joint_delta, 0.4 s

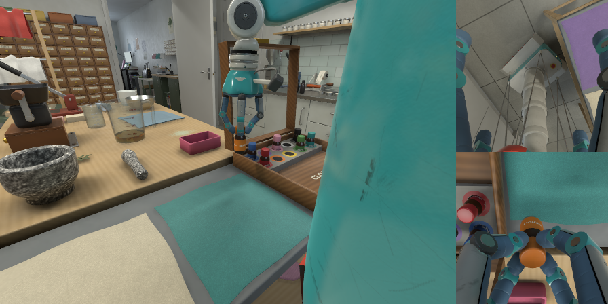R joints 23 104 -36 118 97 -71 2, 324 -483 1009, 0 2 -100, 91 42 1, 17, tips 0 -14 123, 15 0 123, 0 16 123, -16 0 123. L joints 91 93 -69 129 -66 93 57, 323 327 1168, 0 1 -100, 100 -1 0, 126, tips 0 73 123, 73 0 123, 0 -73 123, -73 0 123. Torso joints 523. Base. Head -60 24. Camera 122 -80 1151, 46 -79 -41, -86 -51 0

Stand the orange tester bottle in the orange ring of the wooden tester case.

R419638425424637644277485t500514493i480500488m500480489r518500490 L500500500500500500500500 B500500500
